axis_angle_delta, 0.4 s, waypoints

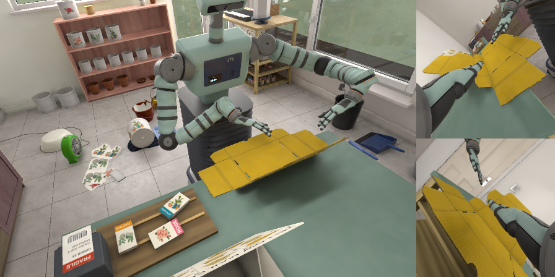R 382 20 810, 47 18 -86, 80 31 50, 21, tips 47 87 63, 23 119 83, 4 123 92. L 528 280 866, 3 -14 -99, -15 98 -14, 25, tips 47 -87 63, 23 -121 81, 4 -129 86. Base. Camera 1093 -465 1467, -75 28 -60, 41 91 -9

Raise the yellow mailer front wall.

right position: -3.2 -3.3 0.1; rotation: 0.34 -0.94 -0.04 11.6; gripper: 2.4; thumb: 0.0 0.0 0.0; index: 0.0 0.1 -0.1; middle: 0.0 0.6 -0.6
left position: -1.0 -8.6 -2.0; rotation: 0.02 0.90 -0.44 0.6; gripper: 2.6; thumb: 0.0 0.0 0.0; index: 0.0 0.1 0.1; middle: 0.0 0.0 -0.1
base: 0.1 0.0 0.0
